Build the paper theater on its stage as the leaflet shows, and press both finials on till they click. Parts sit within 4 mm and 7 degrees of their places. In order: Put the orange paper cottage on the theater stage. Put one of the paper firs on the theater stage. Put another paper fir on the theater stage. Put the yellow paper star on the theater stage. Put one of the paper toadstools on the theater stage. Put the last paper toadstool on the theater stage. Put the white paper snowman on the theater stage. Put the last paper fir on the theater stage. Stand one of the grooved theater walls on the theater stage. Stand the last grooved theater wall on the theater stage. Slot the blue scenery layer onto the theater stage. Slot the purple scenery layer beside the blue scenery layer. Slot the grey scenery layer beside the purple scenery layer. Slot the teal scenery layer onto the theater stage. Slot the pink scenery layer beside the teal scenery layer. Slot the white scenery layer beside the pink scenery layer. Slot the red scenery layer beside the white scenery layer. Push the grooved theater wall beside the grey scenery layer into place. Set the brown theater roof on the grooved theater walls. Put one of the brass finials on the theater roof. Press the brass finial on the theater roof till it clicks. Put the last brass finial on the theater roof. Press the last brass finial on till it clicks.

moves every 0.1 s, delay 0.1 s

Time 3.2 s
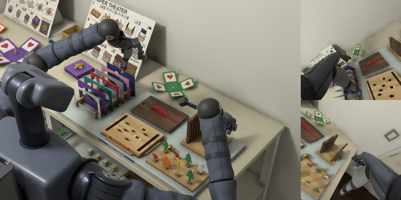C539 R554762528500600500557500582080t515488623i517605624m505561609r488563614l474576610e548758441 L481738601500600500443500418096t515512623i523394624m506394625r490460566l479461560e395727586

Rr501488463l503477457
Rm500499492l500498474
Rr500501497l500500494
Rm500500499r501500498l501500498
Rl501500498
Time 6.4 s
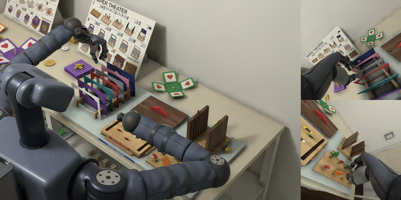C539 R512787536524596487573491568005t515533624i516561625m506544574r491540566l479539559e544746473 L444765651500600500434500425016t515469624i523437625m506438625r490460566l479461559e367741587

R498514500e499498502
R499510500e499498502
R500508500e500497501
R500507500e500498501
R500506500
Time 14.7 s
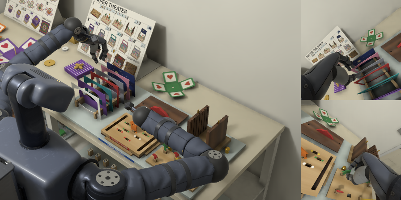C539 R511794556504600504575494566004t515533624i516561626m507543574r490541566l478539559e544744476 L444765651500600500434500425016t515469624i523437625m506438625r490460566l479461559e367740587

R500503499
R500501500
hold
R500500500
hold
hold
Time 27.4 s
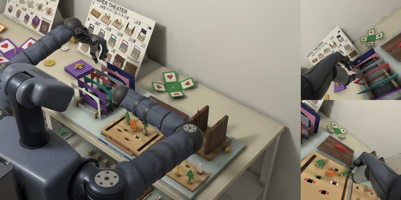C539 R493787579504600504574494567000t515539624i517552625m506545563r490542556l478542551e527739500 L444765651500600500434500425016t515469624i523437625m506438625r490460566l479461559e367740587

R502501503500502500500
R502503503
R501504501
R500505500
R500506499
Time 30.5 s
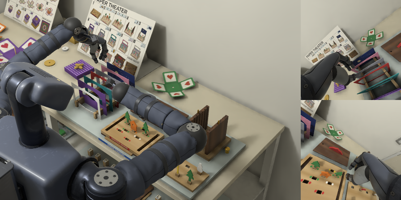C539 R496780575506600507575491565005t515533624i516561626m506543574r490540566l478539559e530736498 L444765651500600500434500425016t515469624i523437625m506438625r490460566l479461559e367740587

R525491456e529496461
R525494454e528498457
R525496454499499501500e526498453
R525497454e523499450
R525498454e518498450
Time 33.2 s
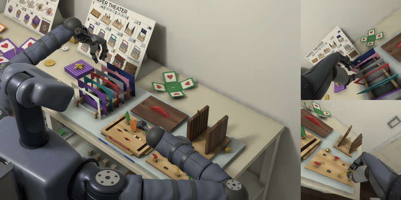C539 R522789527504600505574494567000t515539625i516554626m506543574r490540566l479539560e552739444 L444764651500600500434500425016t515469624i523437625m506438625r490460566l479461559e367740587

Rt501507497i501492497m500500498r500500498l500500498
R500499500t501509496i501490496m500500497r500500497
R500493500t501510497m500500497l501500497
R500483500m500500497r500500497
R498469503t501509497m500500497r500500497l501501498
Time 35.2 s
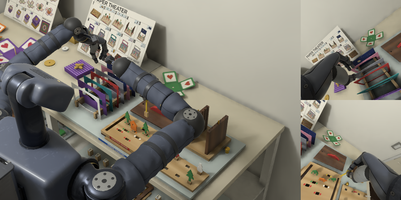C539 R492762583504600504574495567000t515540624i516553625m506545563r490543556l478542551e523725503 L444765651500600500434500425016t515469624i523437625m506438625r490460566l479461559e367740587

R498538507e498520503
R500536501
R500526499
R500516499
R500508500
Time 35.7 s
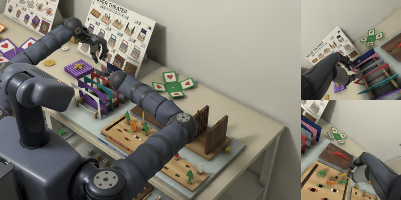C539 R491778586504600504574494567000t515540624i516553625m506545563r490543556l478542551e523732505 L444765651500600500434500425016t515469624i523437625m506438625r490460566l479461559e367740587

hold
R500501500
R500501500
hold
hold
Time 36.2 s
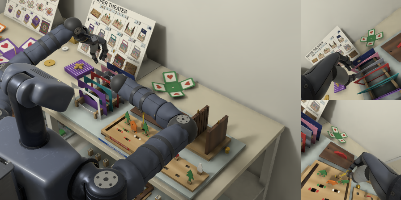C539 R491781586504600505574494567000t515540624i516553625m506545563r490543556l478542551e523734504 L444764651500600500434500425016t515469624i523437625m506438625r490460566l479461559e367740587

hold
R501500499500501500500
R502502500
R501504500500501500500
R500505500
R500505500
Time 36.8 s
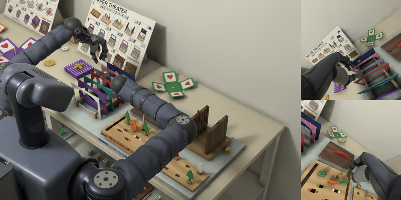C539 R491782586504600505575494566000t515540624i516553625m506545563r490543556l478542551e522735505 L444765651500600500434500425016t515469624i523437625m506438625r490460566l479461559e367740587

R500506500
R500506499
R500506499500500499500
R499505499
R498505500501500499500
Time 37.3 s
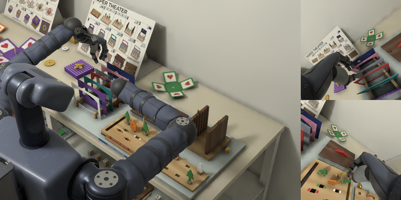C539 R491785586505600505575493566000t515540624i516553625m506545563r490543556l478542551e522737505 L444765651500600500434500425016t515469624i523437625m506438625r490460566l479461559e367740587

R499505500501500499500
R499504499
hold
hold
Rt501508498i501493498
R501501500t500503499i500497499
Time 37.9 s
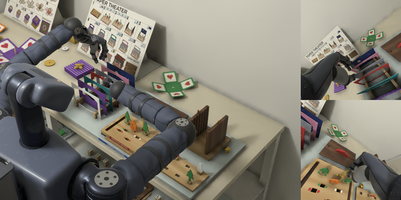C539 R491787586505600505575492566000t515540624i516553625m506545563r490543556l478542551e522737505 L444765651500600500434500425016t515469624i523437625m506438625r490460566l479461559e367740587

Rt500499500i500501500
Rt500498500i500501500
R500500500t500497500i499503500
Rt500496500i499504500
Rt500495500i499506500m500498503r500498504l500499503
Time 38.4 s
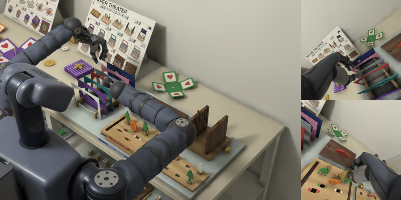C539 R491787586505600505575492566000t515537624i516555626m506545563r490543556l478542551e522738505 L444765651500600500434500425016t515469624i523437625m506438625r490460566l479461559e367740587

Rm500497505r500499503
Rm500499507r500498507l501498506
R500499500r500500504l500499503
R500493500m500500503r500500504l500500503
R500485500m500500502r500500502l500500502
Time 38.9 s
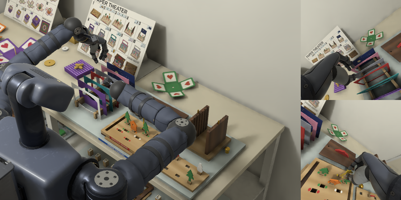C539 R491787586505600505575492566004t515533624i515561626m507543570r490541562l478540556e522737505 L444765651500600500434500425016t515469624i523437625m506438625r490460566l479461559e367740587

R500477499m500500502r500500502e500486501
R501473496m500500502e502482500
R503476487499500499500m500500502r500499501l501500501
R506483475498500498500m500501502r500499501
R509489463497500498500
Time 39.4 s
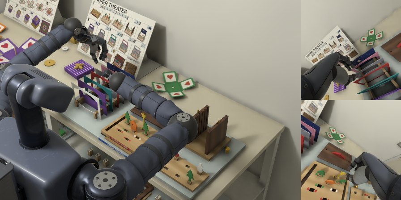C539 R492775582507600505575492566004t515533624i515561626m507543573r490541565l479540559e525730502 L444765651500600500434500425016t515469624i523437625m506438625r490460566l479461559e367741587

R511496455496500497500r500500501l500499501
R512502452496500497500r500500501
R511509453496500497500e522500474
R510519456496500497500
R509527461496499498500
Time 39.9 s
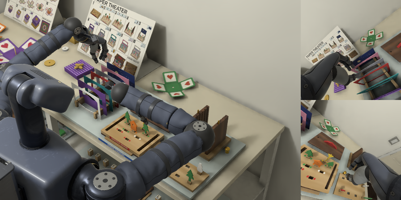C539 R498775558512599499574491566005t515533624i515561626m507544574r490540566l479539560e537730489 L444764651500600500434500425016t515469624i523437625m506438625r490460566l479461559e367740587

R507537470497499498500
R506542479498500499500
R503540488e502517494
R501533494499500500500
R500524497
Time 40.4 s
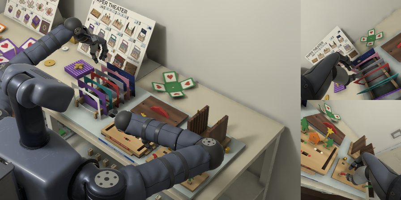C539 R501795546514599496574492567005t515533624i515561626m507544574r490540566l479539560e541740483 L444765651500600500434500425016t515469624i523437625m506438625r490460566l479461559e367740587

R500516499
R501508500
R500503499
R500501500
R500500500
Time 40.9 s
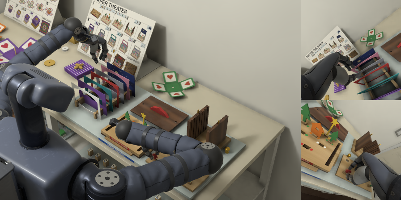C539 R501801545514599495574493567005t515533624i515561626m507544574r490540566l478539560e540743483 L444764651500600500434500425016t515469624i523437625m506438625r490460566l479461559e367740587

hold
hold
R500500501
R501500501t500504500i501494500
Rt500505500
Rt500505500i501493500
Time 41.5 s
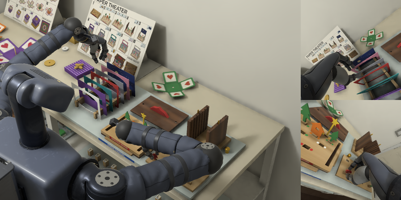C539 R502802546514599495573493567002t515534624i516558626m507544574r490540566l478539560e540743483 L444765651500600500434500425016t515469624i523437625m506438625r490460566l479461559e367740587

Rt500505500i501494499
R500499500t500505500
R500493500t500501499
R499484501t501505498i501493498m500500499r500500499l500500499
R497473503t501508497i501489497m500500497r500500497l501500497
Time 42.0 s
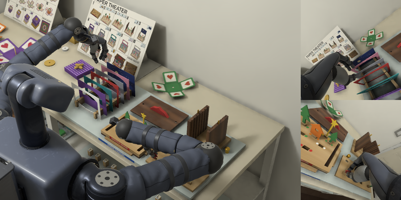C539 R502799546514599495573492567000t515538625i517553626m507544574r490540566l478539560e540742483 L444765651500600500434500425016t515469624i523437625m506438625r490460566l479461559e367740587

R493465508t501509497e496480510
R485466517m500500497r500500497l501501497e488478521
R476472526m500500497r500500497l501501497e479474532
R470481533m500500497r500500497e472476536
R468489536e466476537
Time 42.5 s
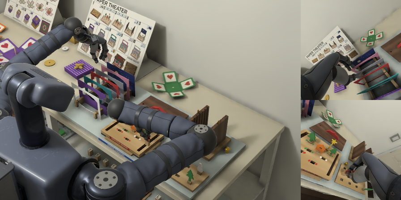C539 R492783557514599495573492567000t515539624i516552626m507544569r490540561l479540555e532729495 L444764651500600500434500425016t515469624i523437625m506438625r490460566l479461559e367740587

R468495537m500500497r500500497l500500498e464486535
R468498537e463494532
R467502536
R468504536m500500497r500501498l500501498e461510527
R471508533e463515523
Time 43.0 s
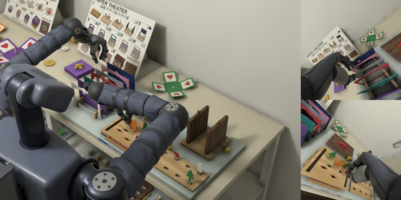C539 R474782577514599495574493567000t515539624i516552626m507544566r490540558l479540552e512727512 L444764651500600500434500425016t515469624i523437625m506438625r490460566l479461559e367740587

R476513527
R485518517m500501498r499501499l500501499e479519510 Le500500500
R494522507e489524505
R499519502e498519500
R501514500r500502499
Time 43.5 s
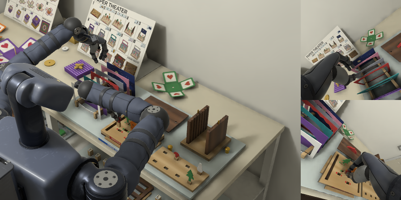C539 R467791585514599495574493567000t515539624i516552626m507545562r490542556l478542551e502737517 L444764651500600500434500425016t515469624i523437625m506438625r490460566l479461559e367740587

R500508499
R500504499
hold
hold
R500500500
L500500500
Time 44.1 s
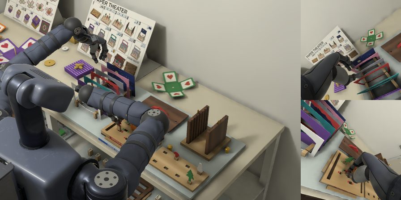C539 R467794585514599495573492567000t515539624i516552626m507545562r490543556l478542551e502738517 L444764651500600500434500425016t515469624i523437625m506438625r490460566l479461559e367740587

R500500500
hold
R500500500500500499500
R500501502
R500501503501500499500e498507500
R500503502501499499500e498510500
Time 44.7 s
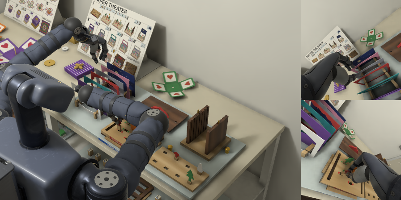C539 R467794586516599496573491567000t515539624i516552626m507545562r490543556l478542551e501739517 L444764651500600500434500425016t515469624i523437625m506438625r490460566l479461559e367740587

R501505500e500508499
R501505500501500500500e499507500
R500506500e500507499
R499506499501500499500e498507500
R499505499501500498500e498506500
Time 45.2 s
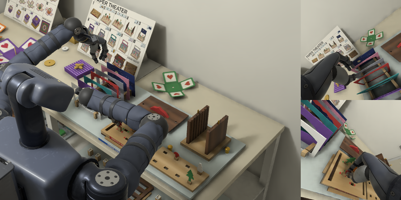C539 R467797586516599497573490568000t515539624i516552626m507545562r490543556l478542551e501743517 L444765651500600500434500425016t515469624i523437625m506438625r490460566l479461559e367740587

R498506499501500498500e497506500
R499505499501500498500e497507500
R499503499e498505500
R500501500e500501500
hold
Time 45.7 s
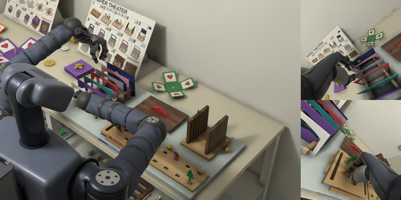C539 R466799586519598498573487568000t515539624i516552626m507545562r490543556l478542551e500746516 L444765651500600500434500425016t515469624i523437625m506438625r490460566l479461559e367740587

hold
Rt501507498i501494498
R500501500t500502499i500498499
Rt500499500i500501500
Rt500498500i500502500
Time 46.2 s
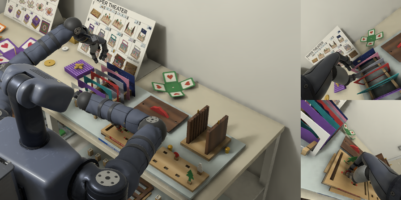C539 R466799586519598498573487567000t515538624i516553626m507545562r490543556l478542551e500746517 L444764651500600500434500425016t515469624i523437625m506438625r490460566l479461559e367740587

Rt500497500i499503500
Rt500496500i499504500
Rt500495500i499507500m500499505r500498504l500499503
Rt500498500m500499504r500499503
Rm500499507r500498507l501498506
